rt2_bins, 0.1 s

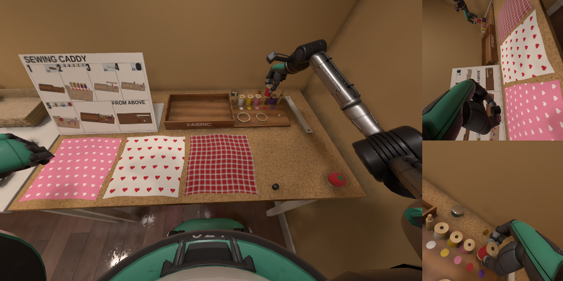R 673 -292 909, -1 3 -100, 100 0 -1, 21, tips 16 29 125, 23 66 125, 6 63 125, -10 43 56, -22 42 51. L 308 433 964, 46 33 -82, -58 81 0, 6, tips 15 -32 124, 15 -62 125, 7 -45 65, -10 -42 58, -22 -41 53. Base. Camera 126 -3 1296, 57 -2 -82, -4 -100 0

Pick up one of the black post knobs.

0 128 128 127 128 128 128 241 128 126 129 128 129 128 128 129 129 128 128 128 128 128 128 128 128 128 128 128 128 255 128 128 128 128 128 128 128 128 128 128 128 128 128 128 128 128 128 128
